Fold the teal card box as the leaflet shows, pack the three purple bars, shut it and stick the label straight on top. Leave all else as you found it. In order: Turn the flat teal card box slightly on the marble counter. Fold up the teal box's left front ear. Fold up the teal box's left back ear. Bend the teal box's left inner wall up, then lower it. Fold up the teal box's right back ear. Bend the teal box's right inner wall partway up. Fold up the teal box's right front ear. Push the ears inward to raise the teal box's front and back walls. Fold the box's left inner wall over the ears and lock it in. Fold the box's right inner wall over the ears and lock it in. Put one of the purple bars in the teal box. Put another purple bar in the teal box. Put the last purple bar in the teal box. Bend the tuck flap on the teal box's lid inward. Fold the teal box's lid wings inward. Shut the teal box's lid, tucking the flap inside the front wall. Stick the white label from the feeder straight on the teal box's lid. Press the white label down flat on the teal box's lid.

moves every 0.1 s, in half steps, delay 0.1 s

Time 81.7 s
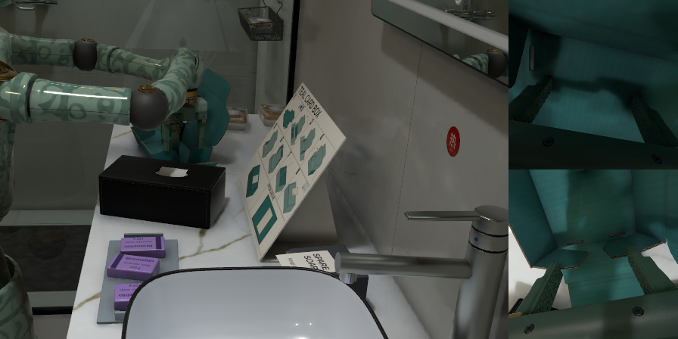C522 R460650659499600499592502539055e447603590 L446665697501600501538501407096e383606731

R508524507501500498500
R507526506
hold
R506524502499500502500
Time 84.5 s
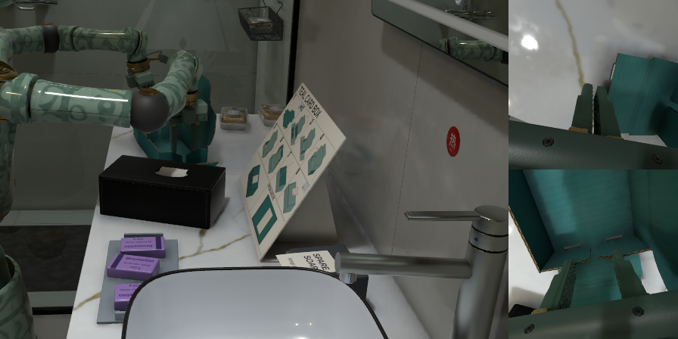C522 R460651659499600500592500538044e447603589 L425655748520598508538500408004e345603764

L505560497
L507534490
L509504482500500500504
L512474479501500496500
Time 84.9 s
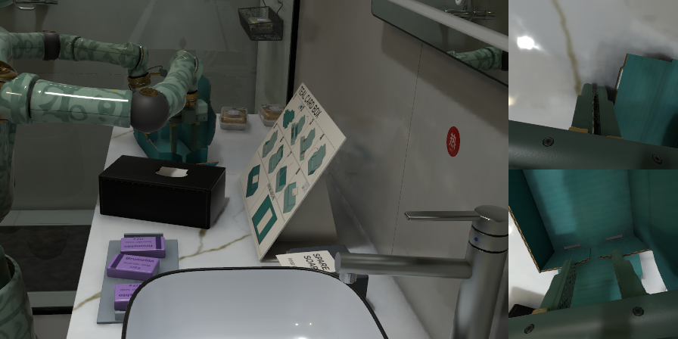C522 R460651659499600501592500538043e447603589 L426662745520598508538500408007e346607763

L513456477502500492505
L520450473505500491500
L530452469505502491506
L534454468503502490500
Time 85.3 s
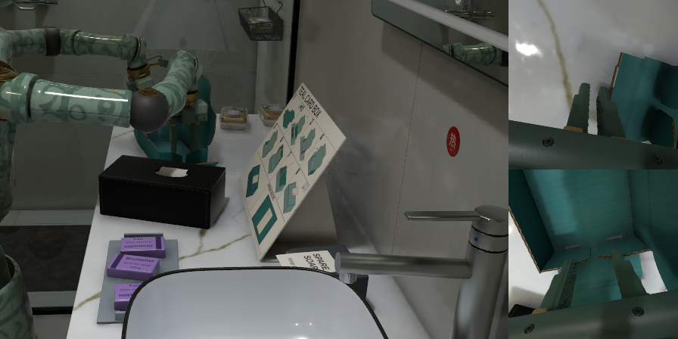C522 R460651660500600500592500538044e447603589 L429651740526596511538500408016e349603763

L533460466502500492507
L534462462504500493500
L535468458505500491513
L534474454505500489500
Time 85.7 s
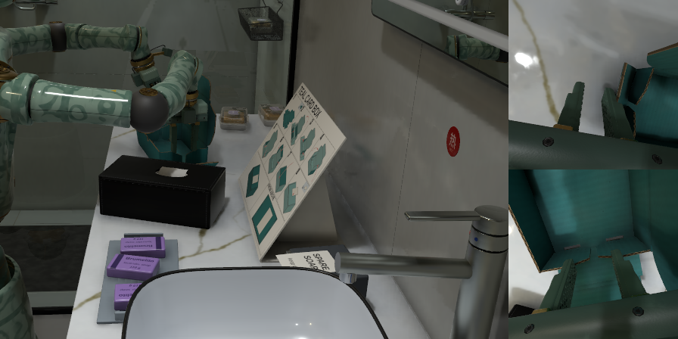C522 R460651660499600501592500538043e447603589 L436643732532594514538500408036e356599759

L535482452506500487521
L531496451505500483500
L525512451506500479500
L519528457507500481500
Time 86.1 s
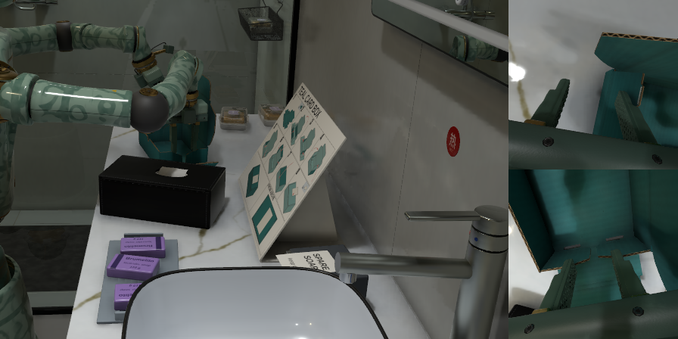C522 R460651660499600501592500538043e447603589 L442641722544588518538500408056e361599756

R504522499498500501500 L517540463506500485495
L515550471503500488500
L511554478503502490488
L508556488504502493500
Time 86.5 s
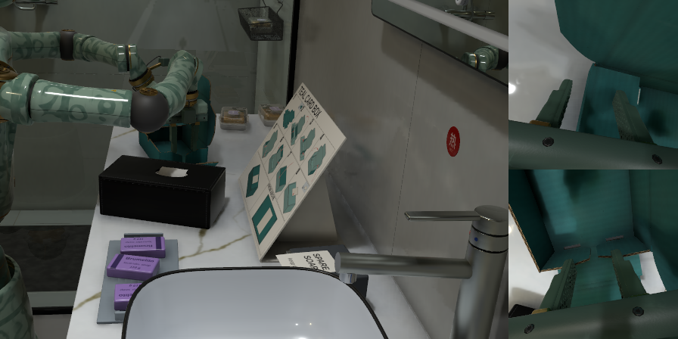C522 R460651660499600500592500538043e446603590 L445650715553582522539500408044e364606753

L504560493503500497495
L502556499501500498500
L500550506
L498532514
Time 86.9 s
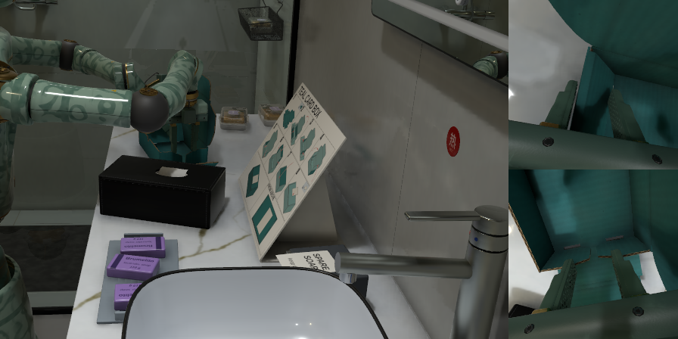C522 R460651660499600500592500538043e447603590 L445661714555580523538500408039e363613752

L497514516499500502480
L498504514
L499502512501500502490
L499502510503500503490
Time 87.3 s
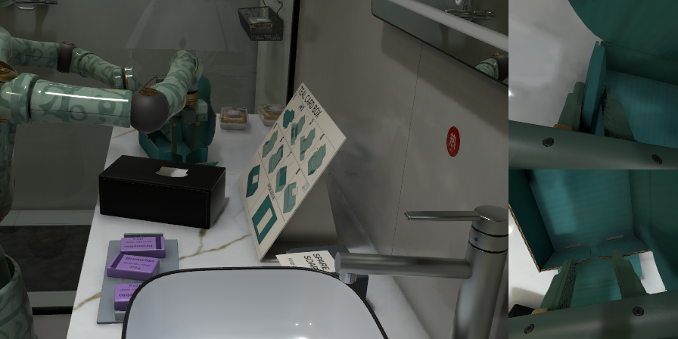C522 R460651660499600500592500538043e446603590 L444662716556580521538498407020e361614753

L500502508503498503490
L500502506501498502492
L501502502501500502493
L502502501502500501495
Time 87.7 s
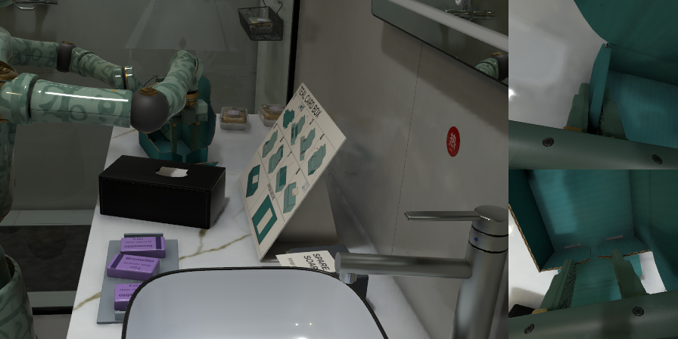C522 R460651660499600500592500538043e447603590 L444662717555581522538500408009e361613754

L502502501502500501495
L502502501500500500495
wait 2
L506510502502500492500
L510516503506500487500
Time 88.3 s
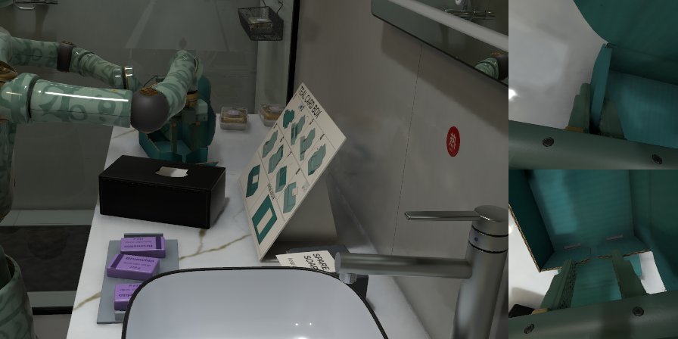C522 R460651660500600500592500538043e447603590 L444662717556580523538500407009e361614754

L512524503507498481500
L511530505507498481504
L509532505503498488500
L506532502501498496508
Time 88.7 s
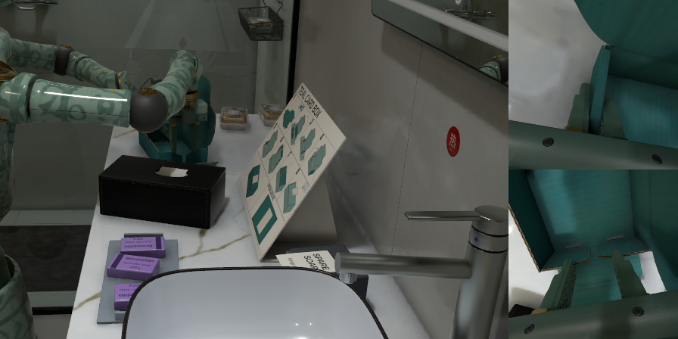C522 R460651660500600500592500538044e446603590 L445662717564573526538500407010e359616754

L506532502
L506530502501500496500
hold
hold
R505488491501522496500e502492486
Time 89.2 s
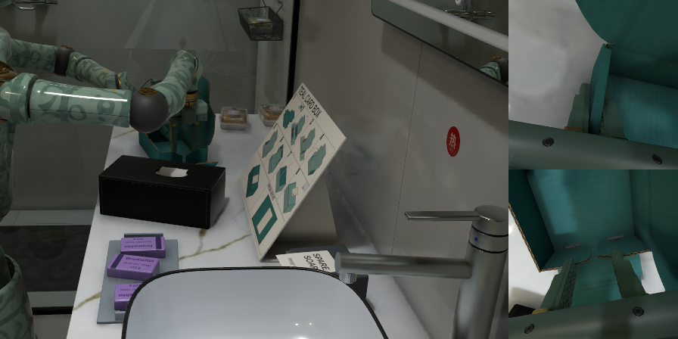C522 R460651660499600500592500538043e446603590 L445662717563573526538500408010e360617754

R506458481504544493487
R507448475507560492500
R513462470506570493473
R515476469507572496500
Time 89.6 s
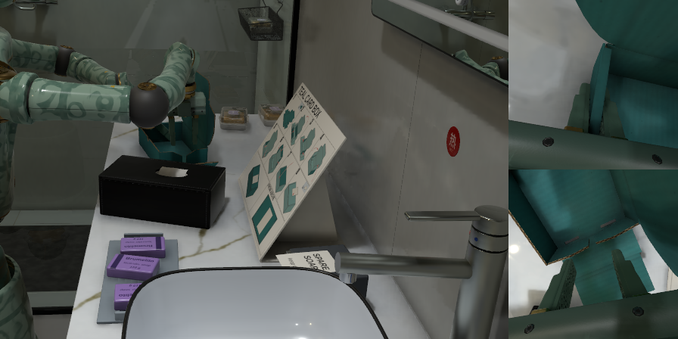C522 R460643655505600503600494504045e447596582 L445663717563573526538500408010e360617754

R515482471509572496465
R514488475509572496500
R513492477511572497500
R512496481513572498500
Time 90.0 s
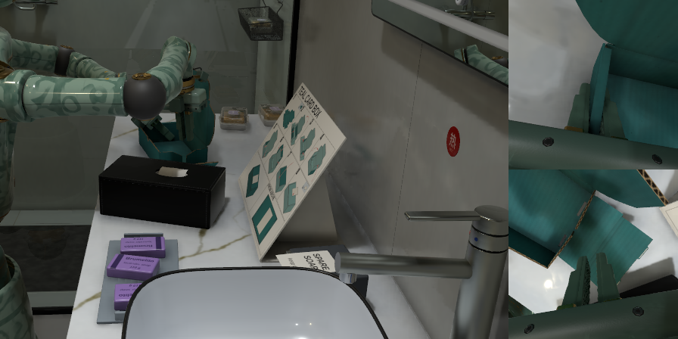C522 R463639649511599506587493451010e446590574 L445663717563573526538500408010e359616754

R511500484514572496497
R510502486514572496500
R510502488514566496500
R508502494509542498500
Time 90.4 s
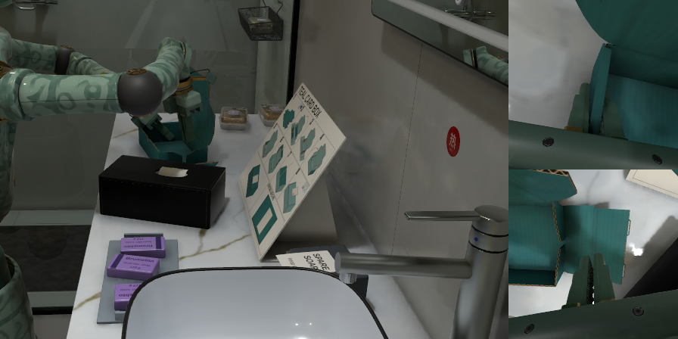C522 R464639645519598508549498413004e445587569 L445663717563573526538500408010e359616754

hold
R504502501500502500500
hold
hold
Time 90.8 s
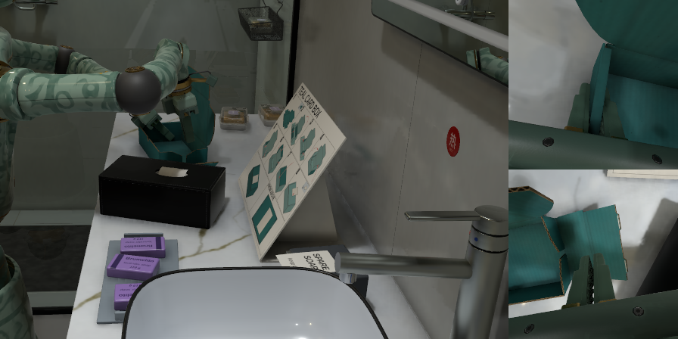C522 R465639644521597509538500408004e445587569 L445663717563573526538500408010e359616754

hold
hold
R503504503
hold
hold
R504504501
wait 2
R524508461499502502500 L506526502
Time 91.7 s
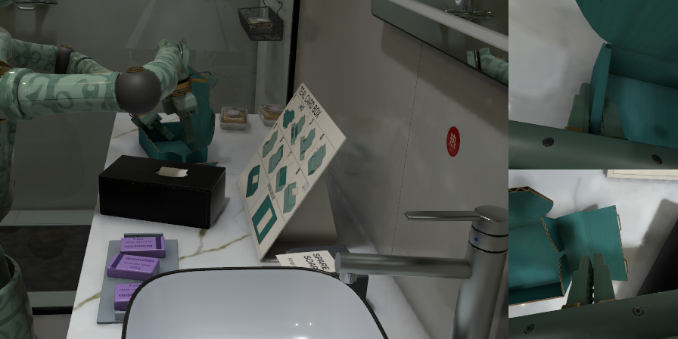C522 R465639644521597508538500408004e445587569 L445663717563573526538500408010e359616754

R543518425499502504500 L506522502
R542540427499502504500
R527558458
R513570485500502500500
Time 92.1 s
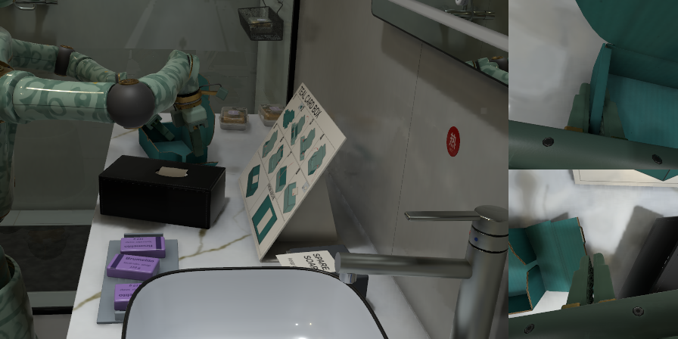C522 R472647631519598508537500407004e443593558 L445663717563574526538500407010e359616754

R503564503501502498506
R499522525502500492500
R499478541504500487508
R498458549506500487500
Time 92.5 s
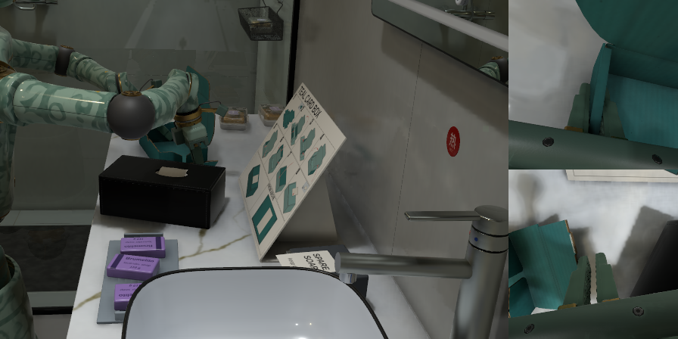C522 R472651634524597509536500407014e443595560 L445663717563574526538500408010e359616754

R498460551505500489508
R497462553505500491500
R497464555503500490512
R494470557503500488500
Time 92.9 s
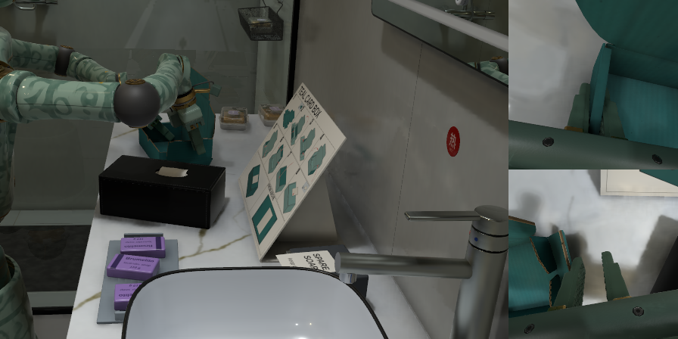C522 R471643645531594512537500407034e445591568 L445663717563574526538500408010e359616754

R492478558506500487522
R488492557507500483500
R483508558508500479503
R484526549507500481500
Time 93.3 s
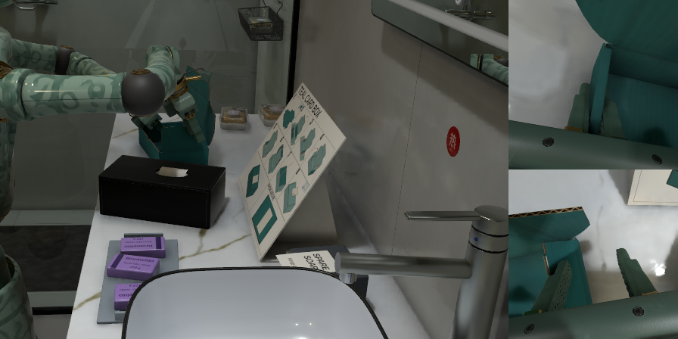C522 R468640658543589516536499407058e447590577 L445663717563574526538500408010e359616754

R486538540508500486493
R489548530508500488500
R491554523505498489486
R496558515502498492500
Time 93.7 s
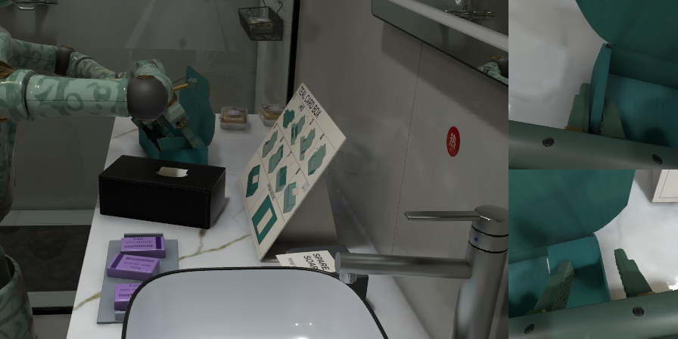C522 R465649665553582521536500407044e447596583 L445663717563574526538500407010e360616754

R498558508501500496495
R501556502501500498500
R504552495
R507532490
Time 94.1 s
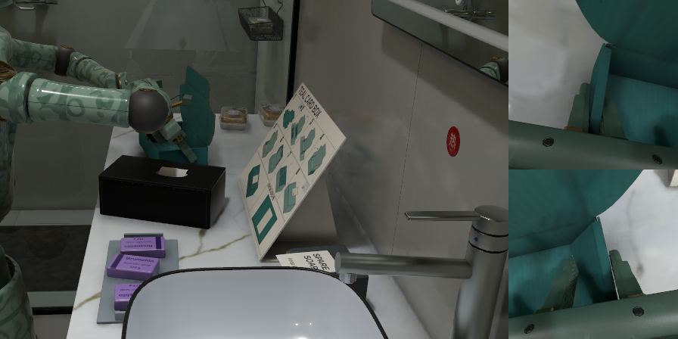C522 R465660665555581522536500407039e447603584 L445663717563574526538500407010e360616754

R508514486498500501480
R507502490
R507502492498500499490
R506500493498500499490 L505522504
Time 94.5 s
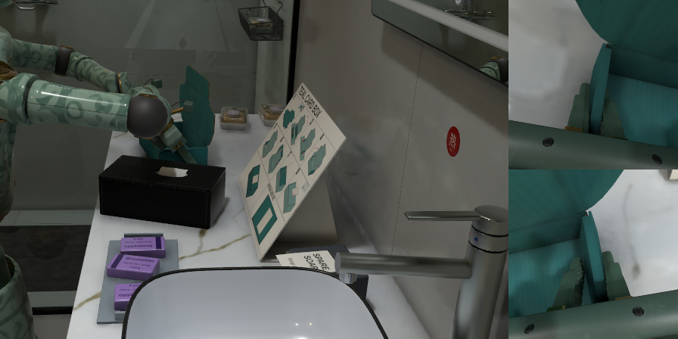C522 R465661664554581522537501407021e447604582 L445663717563574526538500407010e359616754

R506500495498500499490
R504502499498500499491
R504502501496502499492
R504502501498500501494
